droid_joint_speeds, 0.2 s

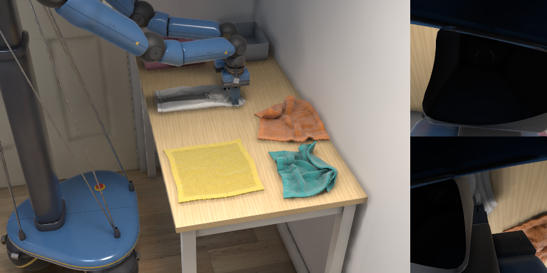R joints -16 42 43 0 -84 -74, 640 -53 17, 1 0 -100, 100 1 1, 3. L joints -16 40 47 0 -87 -74, 631 56 17, 0 0 -100, -100 0 0, 5. Torso joints 667. Base. Camera 261 -1686 1093, 13 79 -60, 99 -16 0

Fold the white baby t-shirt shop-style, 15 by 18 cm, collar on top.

[0.00, 0.04, -0.07, 0.02, 0.00, -0.01, 0.66, 0.01, -0.01, 0.02, 0.01, 0.00, -0.01, 0.66, 0.000, 0.000, 0.000, 0.00]
